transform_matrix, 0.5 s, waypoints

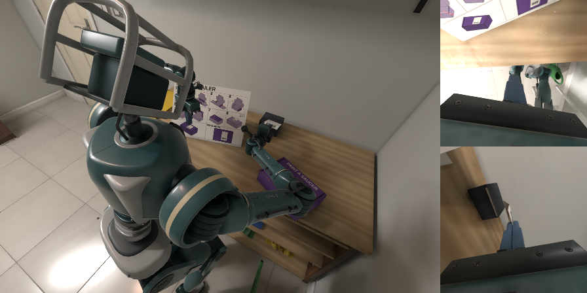R 639 -23 157, 96 24 -14, 14 2 99, 0. L 309 191 236, 0 1 -100, -1 -100 -1, 0. Base. Camera -77 -394 776, 50 50 -71, 72 -69 3
right matrix: -0.237 0.140 0.962 0.639 0.972 0.022 0.236 -0.023 0.012 0.990 -0.141 0.157; gripper: 0.000
left matrix: 1.000 -0.009 -0.004 0.309 -0.009 -1.000 0.008 0.191 -0.004 -0.008 -1.000 0.236; gripper: 0.000
base: 0.000 0.000 0.000

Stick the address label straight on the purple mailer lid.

right matrix: -0.237 0.139 0.962 0.639 0.972 0.022 0.236 -0.023 0.012 0.990 -0.141 0.157
left matrix: 1.000 -0.009 -0.004 0.310 -0.009 -1.000 0.008 0.191 -0.004 -0.008 -1.000 0.237
base: -0.015 0.005 -0.152
